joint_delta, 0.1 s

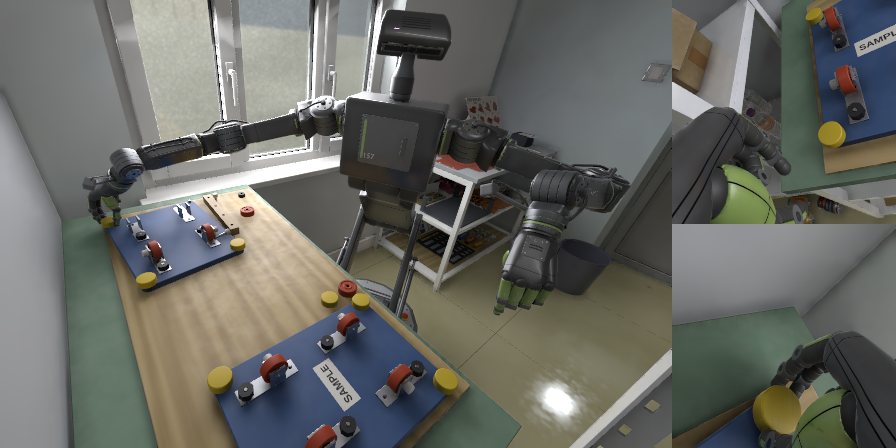R joints 55 60 -48 42 37 -66 70, 479 -720 40, 4 -1 -100, 11 -99 2, 33, tips 15 23 124, 24 71 125, 5 70 125, -10 43 56, -22 42 51. L joints 62 74 -53 114 70 -69 29, 474 337 176, 0 0 -100, -99 17 0, 14, tips 15 -26 124, 15 -67 125, 6 -43 74, -9 -40 66, -21 -39 59. Torso joints 341. Base. Camera 972 176 565, -81 -28 -52, -37 93 8

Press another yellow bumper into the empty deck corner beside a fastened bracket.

R493483494472497515499485t505542482i498477493m500479491r500499500l501499500 L504494500500497492503501t499500500i500500500m500500500r500500500l500500501 B500500500
